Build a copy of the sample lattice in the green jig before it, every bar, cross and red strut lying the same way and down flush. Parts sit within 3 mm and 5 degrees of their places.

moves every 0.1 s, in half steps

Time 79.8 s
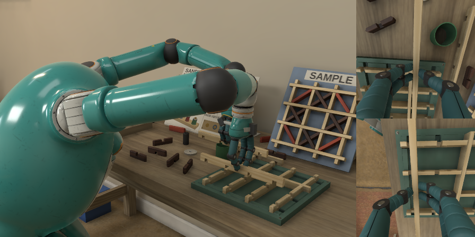C515 R545603502500600501567500574006t500488645i512511646m488511646e518534436 L546603553500600500569500573006t500512644i512489646m488490646e494534609

Lt500478489i500519490m500523488 B505487475
B502494488
hold
L498500504498500499500
hold
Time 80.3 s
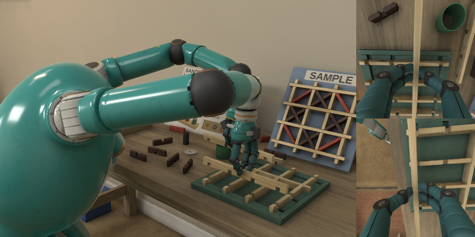C515 R545603496500600500570500572006t500488645i512511646m488511646e516534428 L549603547500600500571500570006t500513645i512490646m488490646e500534603

hold
hold
hold
hold
R497528514504498495500
R496556526509496493500
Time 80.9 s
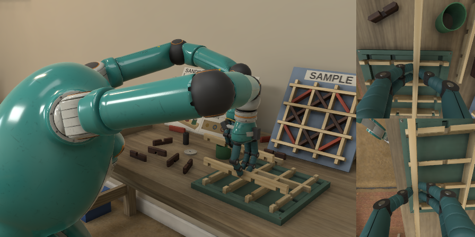C515 R545606497501600501569498572006t500488645i512511646m488511646e516535428 L549603547500600500571500570006t500513645i512490646m488490646e500534603

R497552518507498494500
R498534506
R500522500
R500518500
R500518500
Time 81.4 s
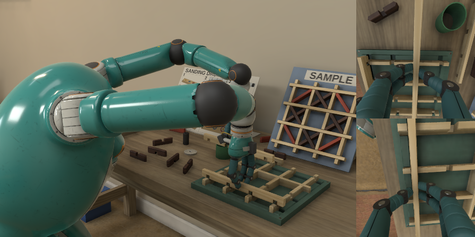C515 R545615500504600504569494573006t500488645i512511646m488511646e518540429 L549603547500600500571500570006t500513645i512490646m488490646e500534603

R500520500
R500522500
R500522500
R500512500
hold
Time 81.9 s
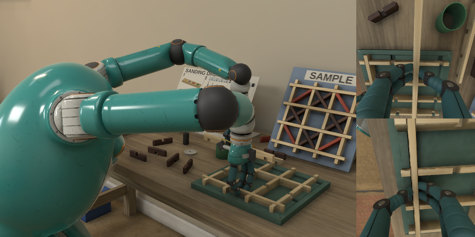C515 R545620500504600504568494573006t500488645i512511646m488511646e518543429 L549603547500600500571500570006t500513645i512490646m488490646e500534603

R500502500
hold
Rt500518491i500484493m500485493
Rt500506498i500494498m500495498
R502502501t500499500i500501500m500501500
Rt500498500i500502500m500502500
Rt500497500i500503500m500503500
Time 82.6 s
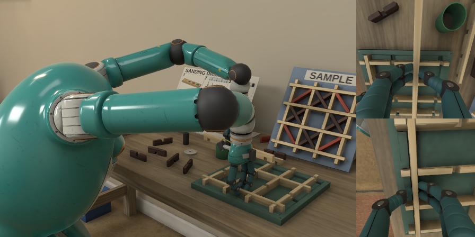C515 R545620500504600504568494573010t500486645i512513647m488513647e518543429 L549603547500600500571500570006t500513645i512490646m488490646e500534603

R501500498t500496500i500504500m500504500
R501496498t500494500i500505500m500504500
R500482500t500494500e498486499
R498472499t500498500m500502500e494482498
R487478488498498504500e493488491
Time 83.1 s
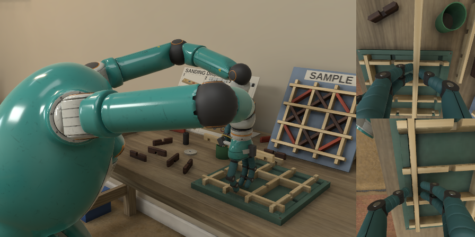C515 R544616499504600504568495573020t500480645i512518647m488517647e518540429 L549604547500600500571500570006t500513645i512490646m488490646e500534603

R479494478495498507500e491492485
R485504483
R496512494
hold
R501500498499500502500 Lt500478489i500518491m500523487
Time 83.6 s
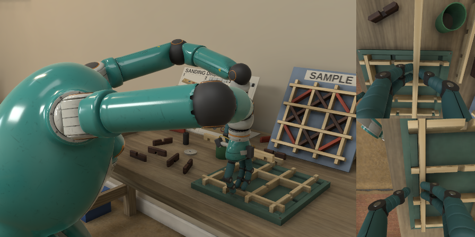C515 R542617496501600503568497573019t500481645i512518646m488517646e517540427 L549603547500600500571500570006t500513645i512490646m488490646e500534603

R502474496
R507448488500504500500 L502500494
R524450456500514500500 L508500471
R544472419499524502500 L516502440
R552488400499530502500e471498456 L525504413499498502500
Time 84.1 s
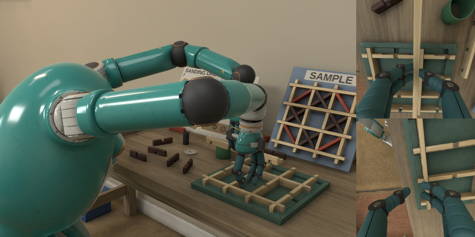C515 R549607484500600502577498564020t500481645i512518647m488518646e512537420 L551604538500600499571501570006t500513645i512490646m488490646e502535596

R554494399497530501500e471496460 L529506402496498505500
R553496403497530501500e476498469 L528512399496498505500
R552498405497528501500 L527522403496498505500
R546498415498524499500 L520536424
R537498431498520499500 L512546451
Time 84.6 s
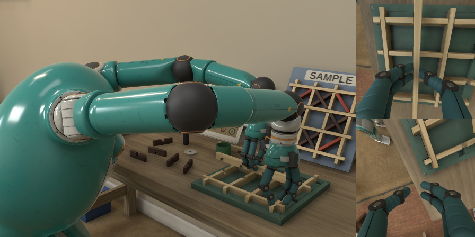C515 R563606459500600501591500542020t500481645i512518647m488518646e506537412 L558610513495600497570506571006t500513645i512490646m488490646e505544567

R520498463498512499500 L506532479
R506500490 L502510494
hold
R500500500500500500500
hold
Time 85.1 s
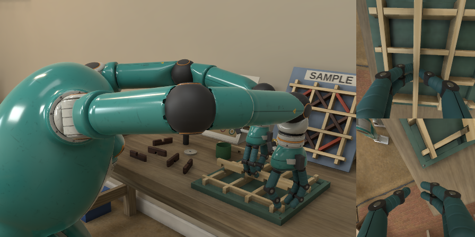C515 R565606455500600500592500539020t500481645i512518647m488518646e506538411 L558613512496600496570505571006t500513645i512490646m488490646e505547564

hold
hold
L501500503
hold
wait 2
L498506499500500496500
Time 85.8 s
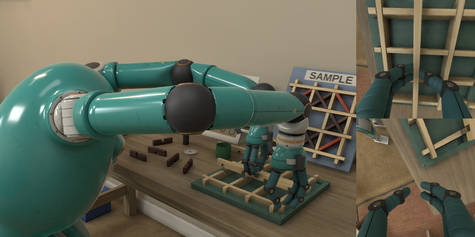C515 R565606455500600500592500539020t500481645i512518647m488518646e506538411 L558613512496600496570505571006t500513645i512490646m488490646e505547564

L496514498500502494500
L498516499
L498516499
L499518497
L500522500
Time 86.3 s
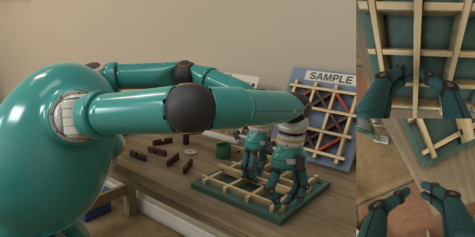C515 R565606455500600500592500539020t500481645i512518647m488518646e506538411 L558618512499600497571503571006t500513645i512490646m488491646e506549566

L500524500
L500520500
L500512500
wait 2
Lt500483492i500513494m500518491
Lt500494498i500505499m500506498
Lt500501500i500499500m500499500
Lt500502500i500498500m500498500
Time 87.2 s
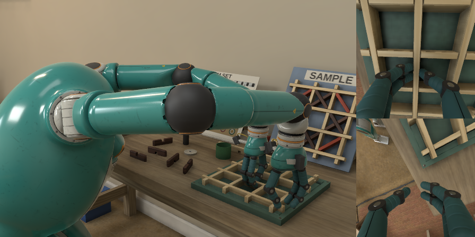C515 R565606456500600500592500539020t500481645i512518647m488518646e506538411 L558621512499600497571503571008t500514645i512489646m488490646e506551565

Lt500503500i500497500m500497500
Lt500503500i500496500m500497500
Lt500503500m500497500
L501500498t500501500i500497500m500496500
Lt500501500i500498500m500496500
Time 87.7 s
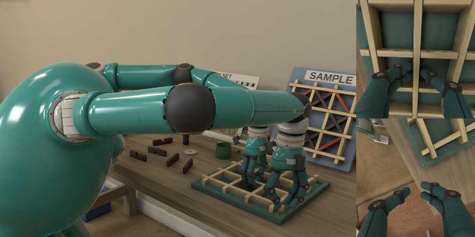C515 R565606456500600500592500539020t500481645i512518647m488518646e506538411 L558621512499600497570503571016t500518645i512484646m488485646e506551565

Li500498500
hold
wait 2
L500498500
R503500503t500499500i500501500m500502500 L500494500
R515500521500502500500 L500474500
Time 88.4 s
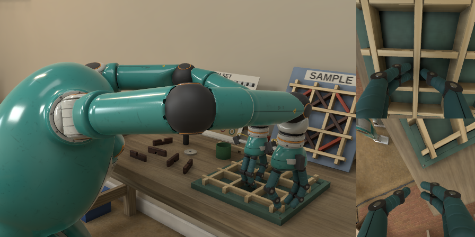C515 R565606456500600500592500539020t500481645i512518647m488518646e506538411 L558621512499600497571503571019t500519645i512482646m488482646e506551565

R529500540500506500500 L497452503
R543498559498508499500t500499500i500501500 L477440514503500499500
R552498569499510497500e547500571 L455442525
R545498564499508497500e541500569 L435462536503500499500
R536498549500506500500 L424482542503500499500
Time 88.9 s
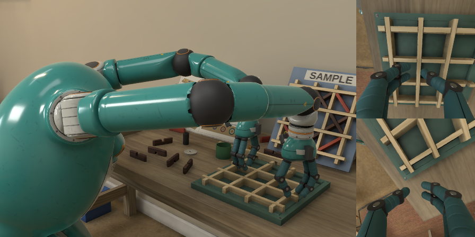C515 R576606471500600500595500532023t500479645i512519647m488519646e516539426 L549607517500600498571501571019t500519645i512482646m488482646e505538577

R520500525500504500500 L430494538503500499500
L447494528502500501500
R500500500 L468498515
L489500506
hold
